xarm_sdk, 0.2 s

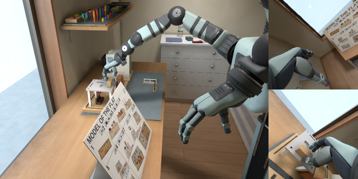R 635 -422 947, 2 0 -100, 96 -28 2, 28, tips 13 19 104, 20 59 105, 5 60 105, -8 34 55. L 434 357 1160, 0 0 -100, -100 0 0, 81, tips 13 10 103, 18 -89 104, 3 -89 105, -11 -90 102. Base. Camera 624 717 1458, -10 -88 -46, -99 11 -1
right.set_servo_cartesian([635.2, -421.5, 947.3, 178.8, -0.5, 73.7])
right.set_gripper_position(292)
right.move_thumb(13.0, 19.1, 104.4)
right.move_index(20.2, 59.2, 105.5)
right.move_middle(5.0, 59.6, 105.2)
right.move_ring(-8.2, 34.2, 55.0)
left.set_servo_cartesian([434.0, 356.7, 1160.2, 179.9, 0.0, -90.0])
left.set_gripper_position(850)
left.move_thumb(12.6, 10.3, 103.3)
left.move_index(17.7, -89.0, 104.3)
left.move_middle(3.3, -89.5, 105.3)
left.move_ring(-10.5, -90.1, 102.1)
base.move(0.0, 0.0, 0.0)

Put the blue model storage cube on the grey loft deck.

right.set_servo_cartesian([619.7, -417.3, 957.1, 178.8, -0.5, 73.7])
right.set_gripper_position(159)
right.move_thumb(13.0, 30.1, 102.4)
right.move_index(19.2, 53.2, 104.5)
right.move_middle(5.0, 54.6, 104.2)
right.move_ring(-8.2, 34.2, 54.0)
left.set_servo_cartesian([433.8, 356.7, 1160.2, 179.9, 0.0, -90.0])
